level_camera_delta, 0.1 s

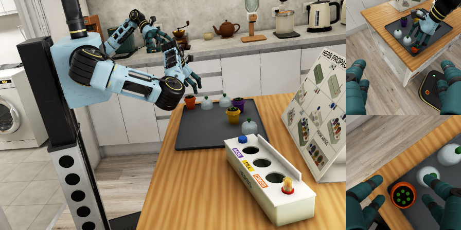R 21 423 1289, 28 91 30, 73 0 -68, 61, tips 19 -39 131, 19 39 131, -19 39 131, -19 -39 131. L -96 246 1502, 50 66 -56, -72 -3 -69, 112, tips 19 66 131, 19 -66 131, -19 -66 131, -19 66 131. Camera 1385, -6 39 92, 99 15 0

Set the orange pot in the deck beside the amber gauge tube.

R499507499500500500499t500500500i500500500m500500500r500500501 L500500500
